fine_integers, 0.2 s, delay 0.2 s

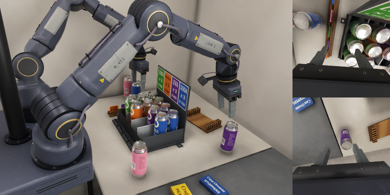R 634 -305 1039, 20 -6 -98, 33 94 1, 60. L 527 133 1005, 0 0 -100, -5 -100 0, 73. Base. Camera -62 -770 1467, 52 73 -45, 83 -56 4
63423,-30503,103890,4872,28870,-435,6031,52656,13268,100480,31381,-788,55,7342,0,0,0

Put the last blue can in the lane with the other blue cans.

63442,-30507,103896,4876,28887,-437,6031,56068,18008,100088,30181,-8650,112,7341,-2,0,0
